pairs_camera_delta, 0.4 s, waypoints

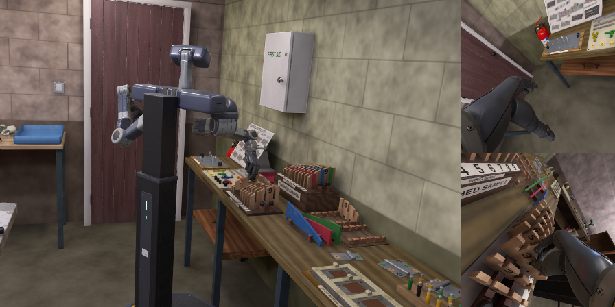R 104 130 2231, -29 95 7, 37 18 -91, 0, tips 16 39 124, 24 55 125, 6 53 125, -10 43 56, -22 42 51. L -564 -172 2547, -8 97 21, -44 16 -88, 96, tips 15 12 123, 21 -106 124, 4 -106 125, -13 -107 122, -28 -104 102. Base. Camera 710, 7 -97 -22

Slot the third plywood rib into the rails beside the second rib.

R: position x=+0 y=+3 z=+1 rotation rx=-0.6 ry=-2.8 rz=-2.3 grip=+1 thumb thumb_x=+0 thumb_y=+11 thumb_z=-4 index index_x=-1 index_y=-6 index_z=-2 middle middle_x=+0 middle_y=-6 middle_z=-3 ring ring_x=-1 ring_y=+0 ring_z=+0 little little_x=+1 little_y=+0 little_z=+1 | L: position x=+0 y=+0 z=+0 | base forward=+0 left=+0 turn_left=+0.0
